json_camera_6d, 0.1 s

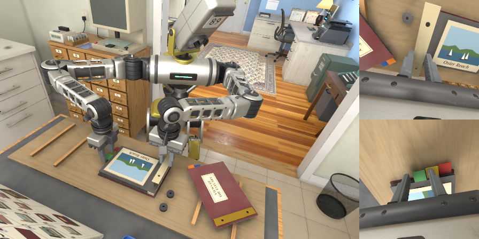R -277 132 766, -9 80 59, 35 -53 77, 38. L -44 141 682, -8 80 59, -93 -27 23, 23. Base. Camera 626, 9 -80 -59
{"right": {"position": [-0.277, 0.132, 0.766], "rotation": [-0.931, -0.281, 0.235, 0.354, -0.526, 0.773], "gripper": 0.038}, "left": {"position": [-0.044, 0.141, 0.682], "rotation": [-0.347, 0.534, -0.771, -0.934, -0.271, 0.233], "gripper": 0.023}, "base": [0.000, 0.000, 0.000]}

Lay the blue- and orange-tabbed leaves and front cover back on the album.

{"right": {"position": [-0.275, 0.114, 0.752], "rotation": [-0.931, -0.280, 0.235, 0.354, -0.526, 0.774], "gripper": 0.038}, "left": {"position": [-0.056, 0.145, 0.692], "rotation": [-0.348, 0.532, -0.772, -0.934, -0.272, 0.233], "gripper": 0.000}, "base": [0.000, 0.000, 0.000]}
